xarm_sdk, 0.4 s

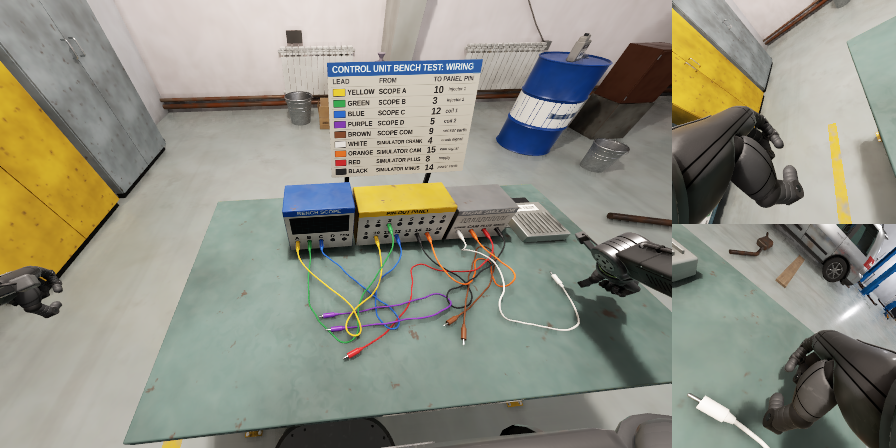R 385 -711 41, 6 1 -100, -6 -100 -1, 17, tips 14 18 91, 14 59 91, 5 36 63, -8 34 55, -18 32 50. L 380 488 188, 3 -4 -100, -87 -50 0, 14, tips 14 -21 91, 14 -58 91, 5 -36 62, -9 -34 56, -18 -33 50. Base. Head -5 46. Camera 133 -8 604, 69 -6 -72, -9 -100 0
right.set_servo_cartesian([385.0, -710.7, 40.6, -179.4, -3.5, -3.5])
right.set_gripper_position(183)
right.move_thumb(13.8, 17.8, 90.7)
right.move_index(14.0, 59.3, 91.4)
right.move_middle(5.1, 36.2, 62.7)
right.move_ring(-7.9, 33.7, 54.9)
right.move_little(-18.1, 32.4, 50.4)
left.set_servo_cartesian([380.3, 488.1, 187.8, -179.8, -2.9, -60.1])
left.set_gripper_position(143)
left.move_thumb(14.2, -21.2, 90.5)
left.move_index(14.1, -58.2, 91.1)
left.move_middle(5.1, -36.5, 62.1)
left.move_ring(-8.6, -33.5, 55.7)
left.move_little(-18.1, -33.0, 50.1)
base.move(0.0, 0.0, 0.0)
head.move(-5.0, 46.1)

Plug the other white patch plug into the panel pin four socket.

right.set_servo_cartesian([387.9, -713.5, 36.4, -179.9, -4.0, -3.0])
right.set_gripper_position(147)
right.move_thumb(13.6, 20.4, 90.0)
right.move_index(14.1, 56.0, 90.8)
right.move_middle(5.1, 36.2, 62.1)
right.move_ring(-8.0, 33.7, 55.3)
right.move_little(-17.9, 32.4, 50.5)
left.set_servo_cartesian([379.6, 488.4, 187.9, -179.7, -2.8, -60.1])
left.move_thumb(14.3, -21.3, 90.5)
left.move_middle(5.2, -36.5, 62.2)
left.move_ring(-8.7, -33.4, 55.6)
left.move_little(-17.7, -33.1, 49.9)
base.move(0.0, 0.1, 0.0)
head.move(-4.9, 46.1)
